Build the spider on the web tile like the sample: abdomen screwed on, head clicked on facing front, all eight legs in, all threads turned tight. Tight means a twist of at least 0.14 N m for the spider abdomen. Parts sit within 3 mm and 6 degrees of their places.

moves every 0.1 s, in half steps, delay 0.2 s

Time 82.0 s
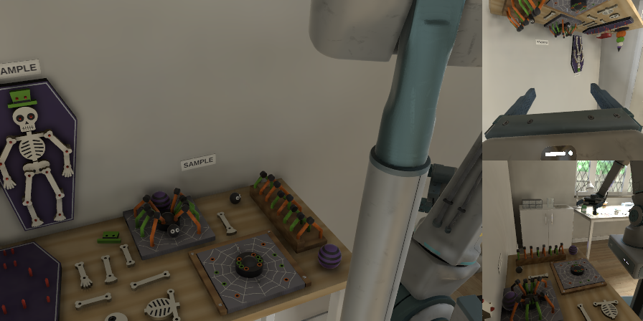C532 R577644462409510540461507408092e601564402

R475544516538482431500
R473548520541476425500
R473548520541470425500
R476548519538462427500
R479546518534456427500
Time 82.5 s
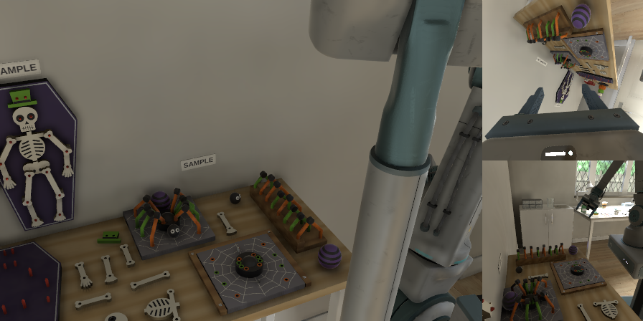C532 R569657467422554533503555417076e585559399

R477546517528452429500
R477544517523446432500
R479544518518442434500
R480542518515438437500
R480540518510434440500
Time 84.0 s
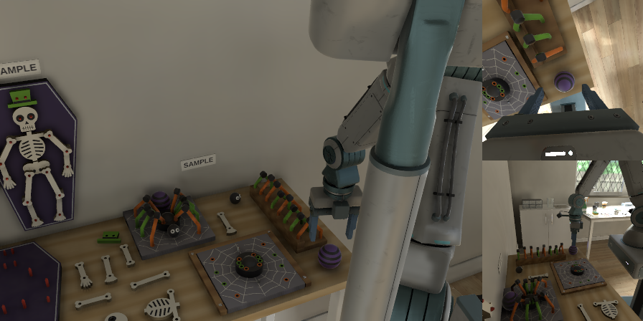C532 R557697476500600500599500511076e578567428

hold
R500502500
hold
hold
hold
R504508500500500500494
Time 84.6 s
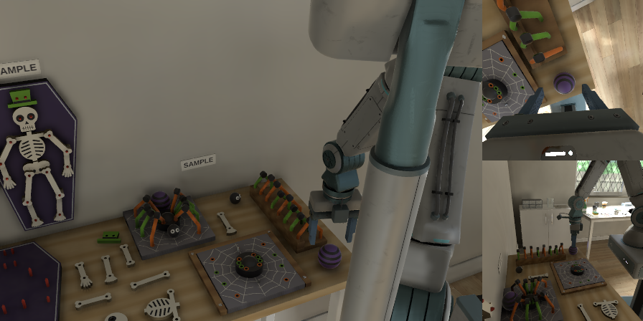C532 R558697477500600500599500511076e578567429

R507518498
R505526498
R503528499
R502530501
R502530501
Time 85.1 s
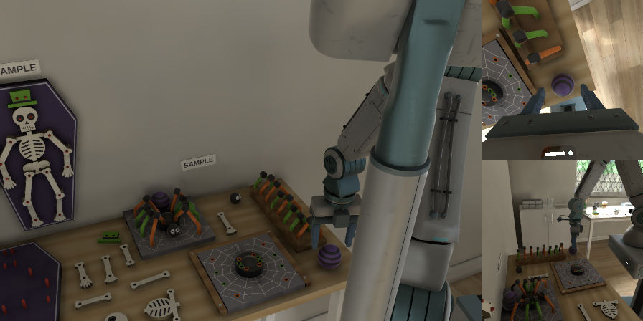C532 R558702476500600500599500511070e579569433

R500528500
R501526498
R500518500
R500510500
hold
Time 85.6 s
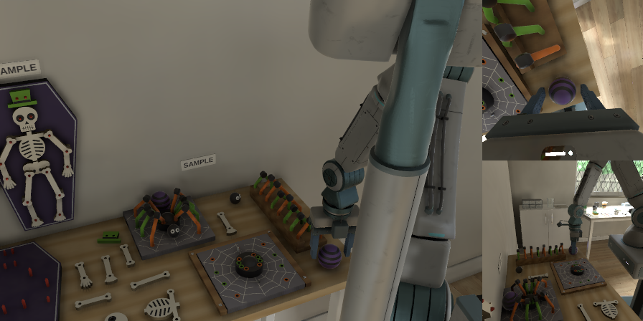C532 R559709476500600500599500511070e577573438

R500502500
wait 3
R500500500500500500460
R500500500500500500460
R500500500500500500460
R500500500500500500490
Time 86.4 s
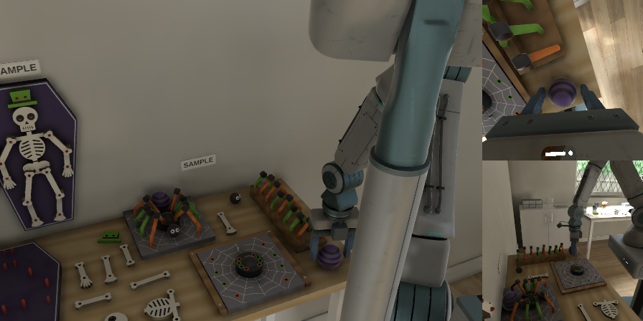C532 R559710476500600500599500511054e577573439

R500498500500500500490
R500494500500500500490
R500478500
R501454498
R501426498
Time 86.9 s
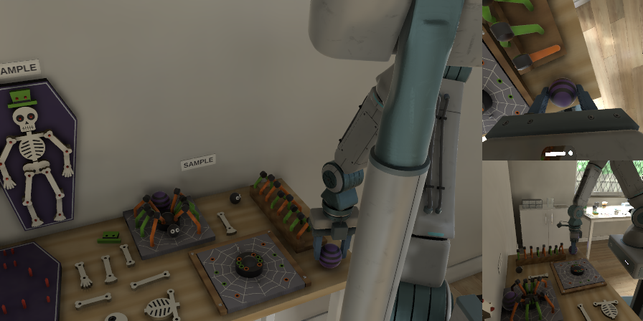C532 R559707476500600500599500511053e578572437

R500402500
R490394503504484500500
R476404506510456502500
R463434508515430501500
R455468511520416499500e495488466
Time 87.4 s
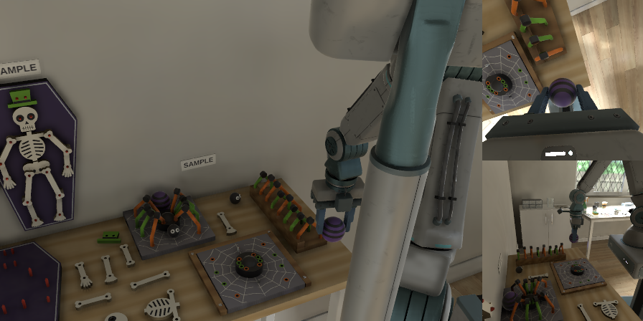C532 R555682477499600505595500531053e577562417

R451492512523412496500e501496485
R450498509524410494500
R450498509522410491500
R450500509522410487500
R450500509521410484500
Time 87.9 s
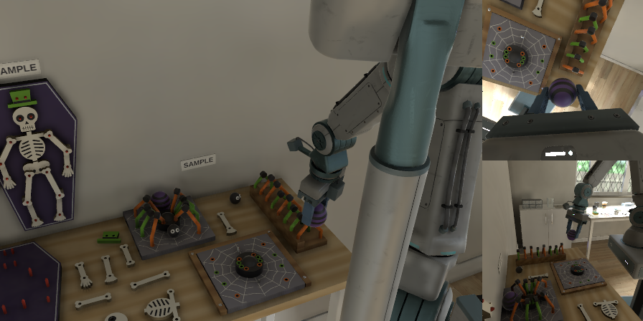C532 R544680479494598520551485585053e576560412

R450500509519412484500
R455498507514422484500
R462500505510434485500
R471500504507448488500
R476500502506456489500
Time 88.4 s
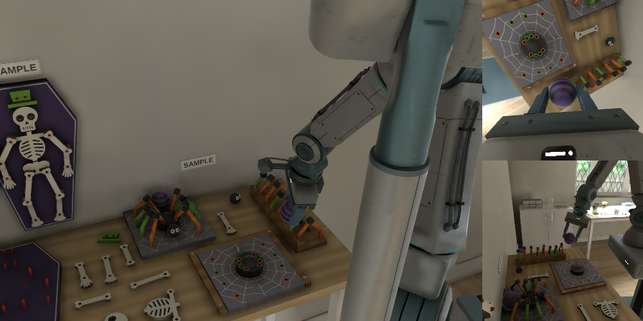C532 R532680482490595528478470593053e576561416

R475498504505452487500
R467498503504440484500
R458500504503428480500e524522550
R454500502502418477500e526532561
R452500502498412476500
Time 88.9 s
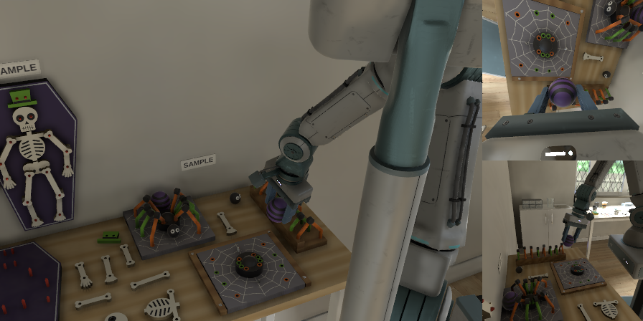C532 R524680482489596526432473568053e579565423

R452500502495410474500
R452500502492410476500
R452500502489410479500
R455504500486410480500
R455510500485410484500
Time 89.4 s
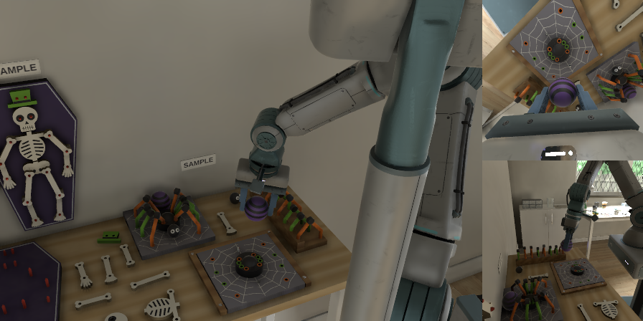C532 R511680483494599513400494497053e584577443

R461532501485424488500
R477562500489450494500
R489576500494474498500
R496566499
R498544499
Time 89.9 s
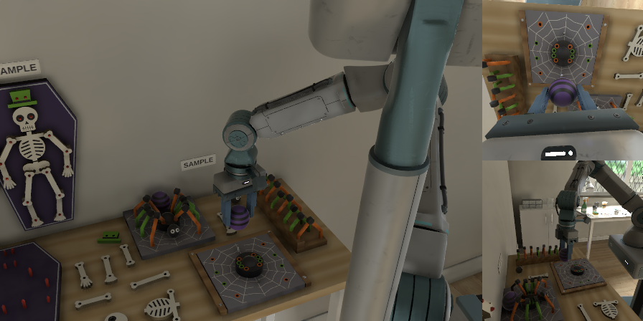C532 R503693483500600499417499444053e579594461

R500526500
R500514500
R502508501
R502504501e500506504
R500502500e500506504
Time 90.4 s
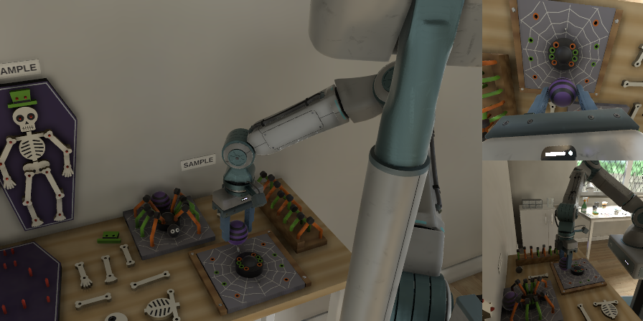C532 R503699483500600500417500444053e578597463

Re499504502
hold
hold
hold
R503502499501500498506
R508504496
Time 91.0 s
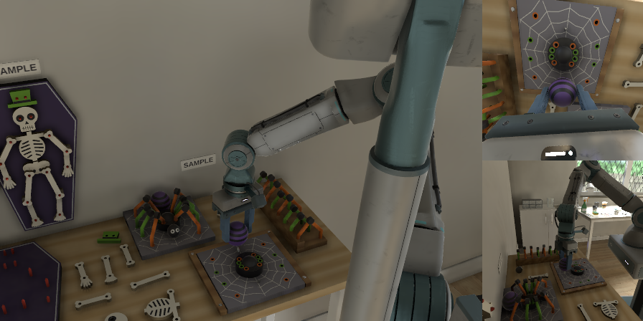C532 R503699483500600500417500444053e578598464

R508504495
R506506496
R503506499
R500508500
R500510500
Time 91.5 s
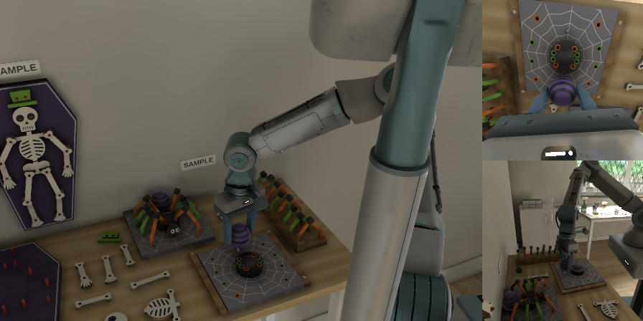C532 R505701482501600500417500444054e578597464

R500510500
R500510500
R500510500
R500510500
R500510500
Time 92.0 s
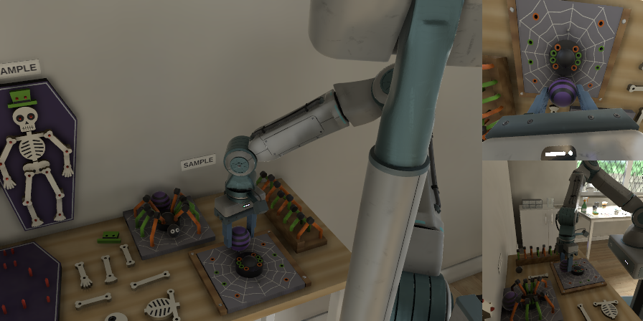C532 R505704482501600500417500444054e577599465

R500510500
R500510500
R500508500
R500500500
hold
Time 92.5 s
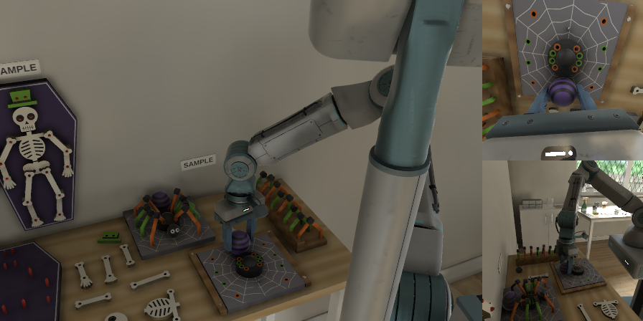C532 R505706482501600500417501444054e577600465

hold
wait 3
R501500498499526502500
R501500498499558502500
R501500498499588502500
R501502498497608501500
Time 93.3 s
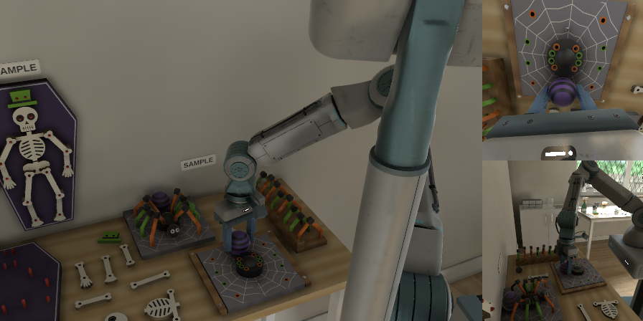C532 R505706482500600500411501454054e575598464

R501502498497620501500e475472480
R501502498497622501500
R501502498497622501500
R503502499499622502500
R503502499499622502500
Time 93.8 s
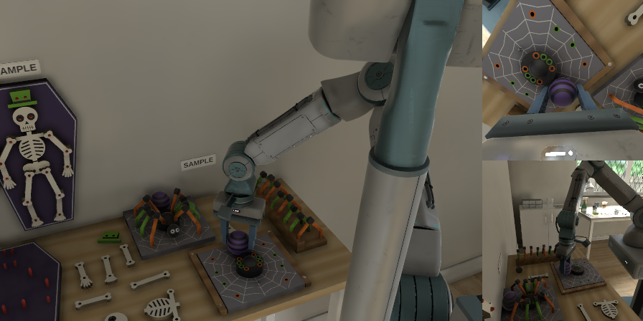C532 R504706482500600500413500549054e567590459

R503502499498622499500
R503502499498622499500e464478476
R505502498498622499500
R505502498496622499500
R505502498496624499500
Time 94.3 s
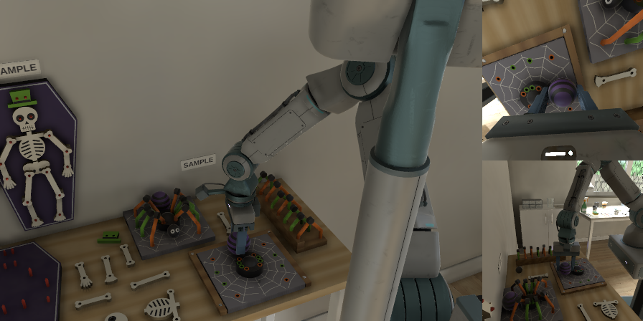C532 R504706483499600501513499599054e558583452

R503504497496624500500
R503504497496622500500
R503504497496622500500
R504504495496622500500e472494483
R504504495495622502500
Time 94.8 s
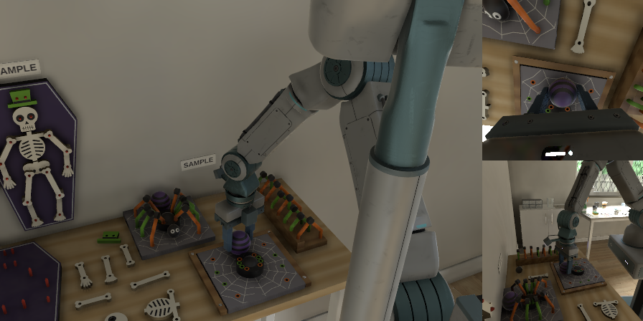C532 R504706483500600501590500545054e547579444

R504504495497622503500
R501504496497622501500
R501504496497622501500
R501504496497622501500
R501504496498622499500
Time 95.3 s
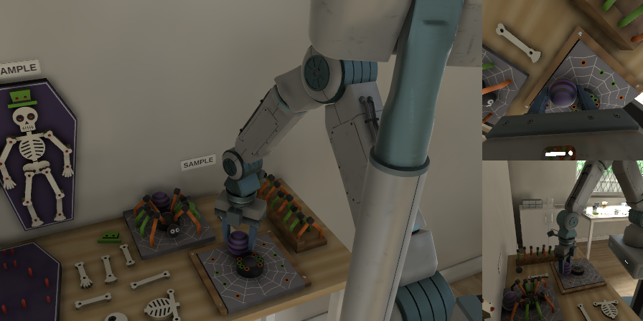C532 R505706483500600500581501442054e539578439

R501504496498622499500
R501504496498622499500
R501504496496622499500e468504484
R501504498496622500500
R501504498496622500500
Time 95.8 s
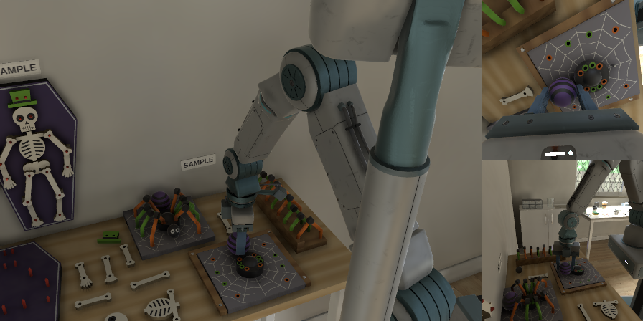C532 R505706482499600501486501401054e529578432

R501504498496614500500e454512474
R501504498497574501500
R503504499497530501500
hold
hold
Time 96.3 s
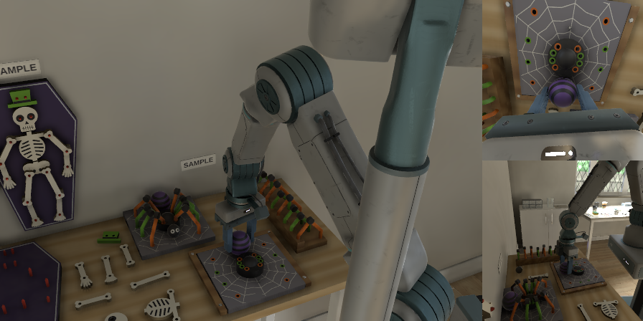C532 R504706482500600501416500446054e521579427

R500500500500500500500
hold
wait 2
R502502501500498500512
R502504501497494501500e494504500
R502504501497472501500e496504500
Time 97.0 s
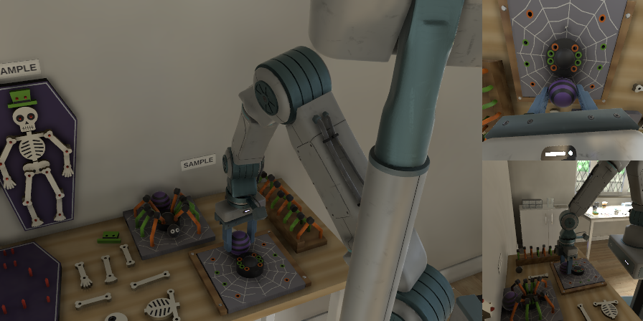C532 R504706482500600501416500446062e521579427

R500500500500446500500
R501496498502416501500
R500496500502394501500
R500498500502384501500
R497498501502380501500
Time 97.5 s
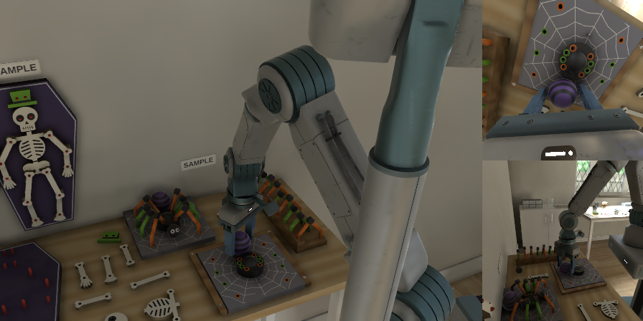C532 R505706482499600500458500409066e525579430

R500498500500380500500
R500498500500380500500
R500500500502382501500
R499500502502382501500e539500527
R500500500502380501500
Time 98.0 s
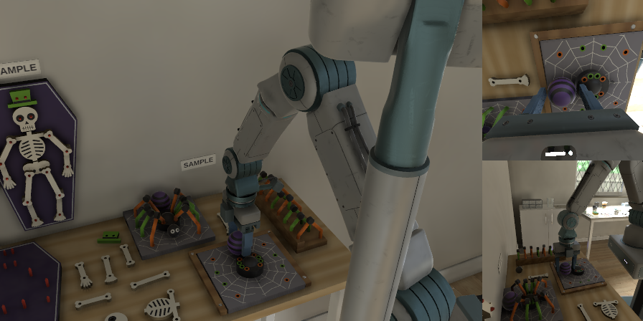C532 R505706482499600500560500420066e533577435

R499500502500380500500
R500500500500380500500
R498500499502382501500
R500500500502382501500
R500500500502380501500
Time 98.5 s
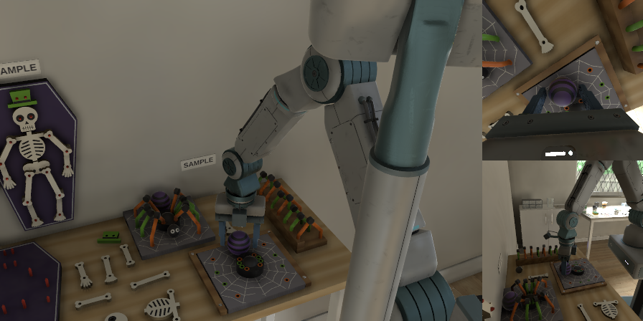C532 R504706482499600500599501515066e543578442

R500500500500380500500
R501500498500382500500
R501500498502382501500
R498500499502380501500
R500500500502380501500e540518530
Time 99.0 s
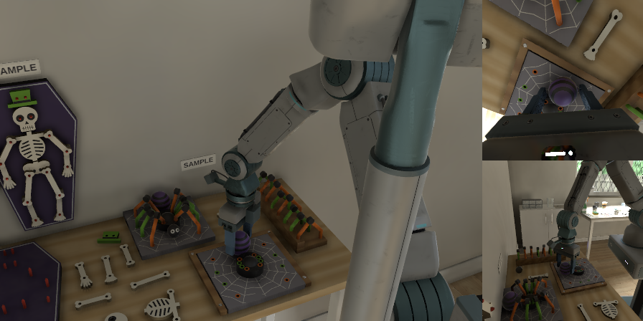C532 R504706482499600500534500594066e552581448

R500500500502380501500
R501500498502382501500
R501500498502382501500
R501500498502380501500
R502500501502380501500
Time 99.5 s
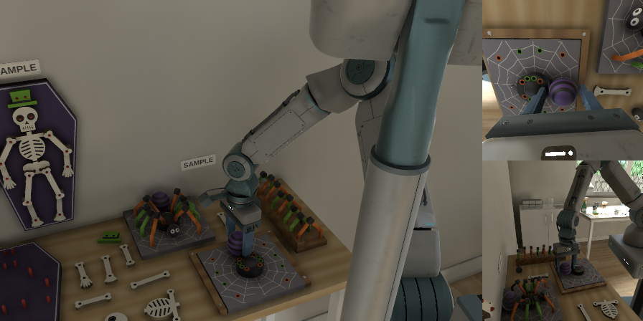C532 R504706482499600500426500567066e562585455

R500500500502380501500
R500500500500382500500e539536527
R500500500502382501500
R502500501502388501500
R502500501502428501500
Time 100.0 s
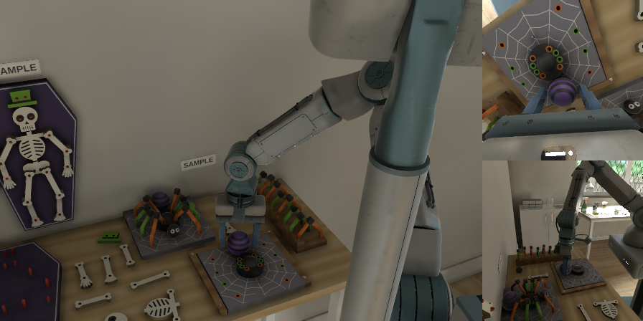C532 R505706482499600500403499477066e572594461

R500500500500472500500
hold
hold
R500500500500500500496
hold
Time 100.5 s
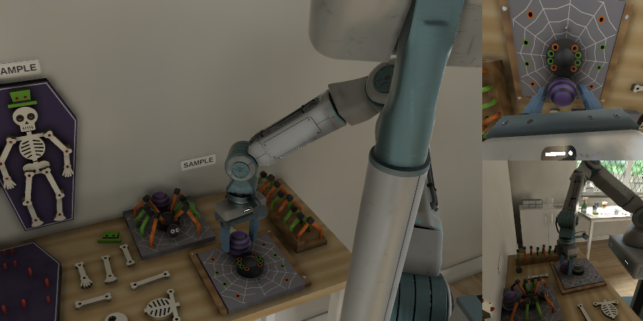C532 R505706482499600500415499447066e574596463

R500500500500500500496
R500500500500502500496
R500500500500502500496
R500500500500500500496
R500500500500500500496
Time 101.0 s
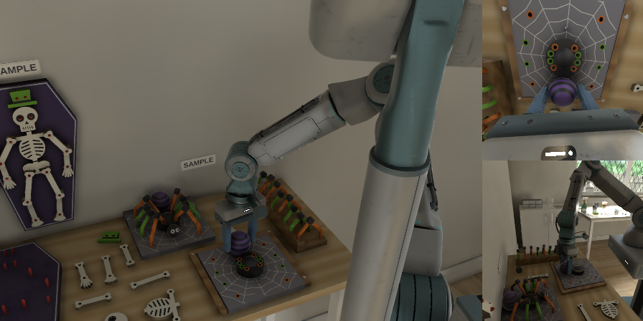C532 R505706482499600500415499447055e574596463

hold
R500500500500504500496
R500502500500526500500
R500502500500556500500e486488493
R500502500500586500500
R500502500498608499500
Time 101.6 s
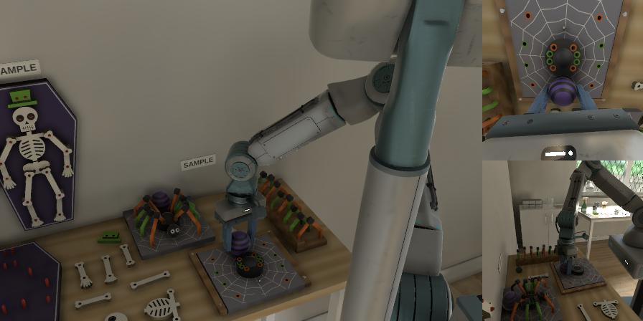C532 R505706482499600500409499458054e573595462

R500504500498618499500
R500504500498620499500
R500504500498620499500
R500504500498620499500e463478478
R500504500498620499500
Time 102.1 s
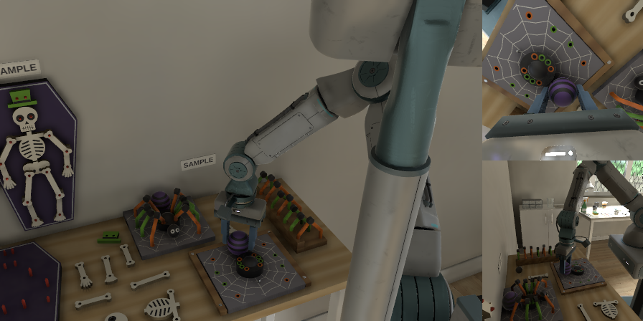C532 R504706482499600500421499561054e563587456

R501504498498620499500
R503504499496620499500
R503504499496620499500
R503504499496620499500
R503504499496620499500
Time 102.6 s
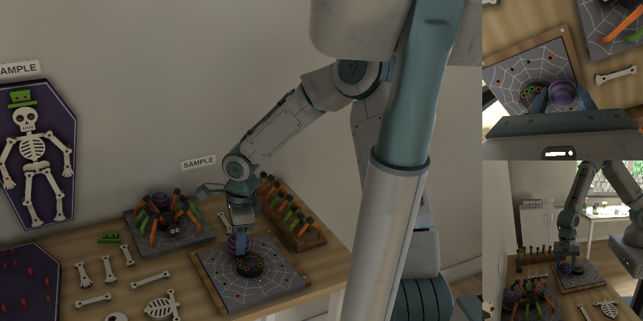C532 R504706483499600501506499600054e553581449

R503504497496620500500
R503504497496620500500e470496483
R501504496496620500500
R501504496496620500500
R501504496497620501500
